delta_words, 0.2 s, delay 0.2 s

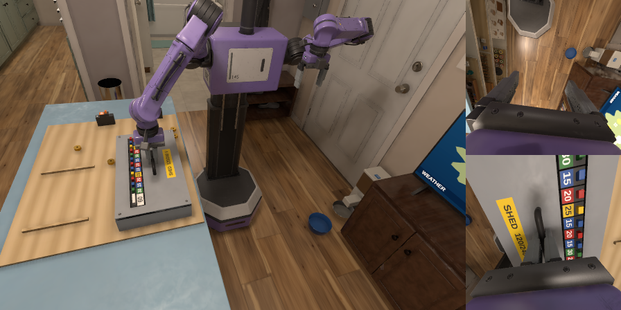R -235 636 671, 0 100 -1, -95 -1 -32, 11. L 350 427 965, 0 100 0, 95 0 31, 94. Base. Camera 1562, 6 66 75, 100 -9 0

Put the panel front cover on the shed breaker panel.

R down 8 away 1 tipaway 0 close 11 L away 1 tipaway 0 B500500500
